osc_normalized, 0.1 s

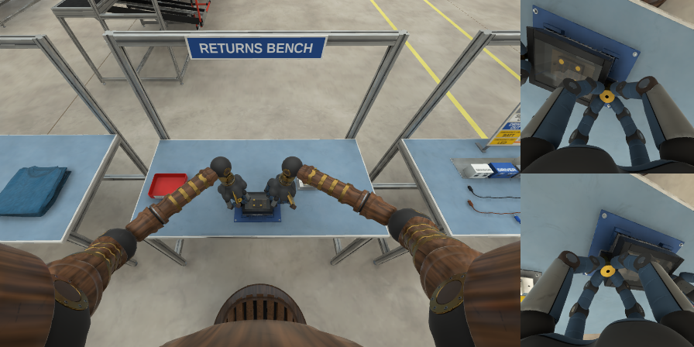R 591 -80 83, 0 17 -99, 43 89 15, 20, tips 0 -19 177, 20 2 178, -1 21 179, -20 0 178. L 592 101 83, 0 -17 -99, -91 40 -7, 20, tips 0 21 177, 21 0 178, 1 -19 177, -19 0 176. Base. Camera 110 0 1025, 56 0 -83, -1 -100 0

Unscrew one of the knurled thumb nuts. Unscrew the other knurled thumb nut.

[-0.001, -0.002, 0.000, 0.005, -0.054, 0.313, 0.95, 0.000, -0.009, 0.004, 0.000, -0.010, 0.001, -0.002, -0.012, -0.012, 0.000, 0.000, 0.000, 0.002, 0.000, 0.001, 0.000, 0.057, 0.316, 0.95, 0.000, 0.000, 0.000, -0.014, 0.000, -0.009, 0.000, 0.000, 0.000, 0.000, 0.000, 0.000, 0.000, 0.000, 0.000]
